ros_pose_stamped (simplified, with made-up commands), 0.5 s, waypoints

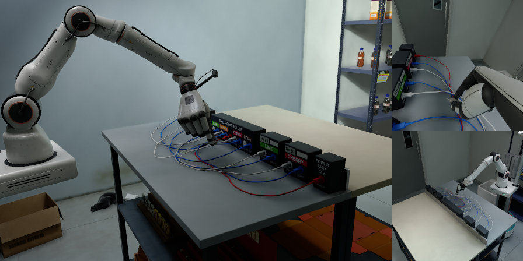R 618 -330 100, 29 -24 -93, -71 -70 -4, 0, tips 21 52 176, 23 81 178, 10 64 89, -14 61 79, -31 60 72. Base. Camera -145 -1286 492, 56 78 -28, 80 -60 -4
pose: {position: {x: 0.6179, y: -0.3296, z: 0.1001}, orientation: {x: 0.904, y: -0.380, z: 0.185, w: 0.055}}
gripper: {position: 0.0000}
thumb: {thumb_x: 0.0213, thumb_y: 0.0522, thumb_z: 0.1765}
index: {index_x: 0.0227, index_y: 0.0813, index_z: 0.1780}
middle: {middle_x: 0.0095, middle_y: 0.0639, middle_z: 0.0890}
ring: {ring_x: -0.0141, ring_y: 0.0609, ring_z: 0.0795}
little: {little_x: -0.0313, little_y: 0.0597, little_z: 0.0720}
base: {forward: 0.0000, left: 0.0000, turn_left: 0.000}

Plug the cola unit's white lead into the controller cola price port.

pose: {position: {x: 0.6857, y: -0.3122, z: 0.0827}, orientation: {x: 0.957, y: -0.211, z: 0.198, w: 0.019}}
thumb: {thumb_x: 0.0225, thumb_y: 0.0632, thumb_z: 0.1731}
index: {index_x: 0.0242, index_y: 0.0705, index_z: 0.1746}
middle: {middle_x: 0.0094, middle_y: 0.0638, middle_z: 0.0893}
ring: {ring_x: -0.0143, ring_y: 0.0612, ring_z: 0.0790}
little: {little_x: -0.0308, little_y: 0.0597, little_z: 0.0721}
base: {forward: 0.0001, left: 0.0000, turn_left: 0.000}
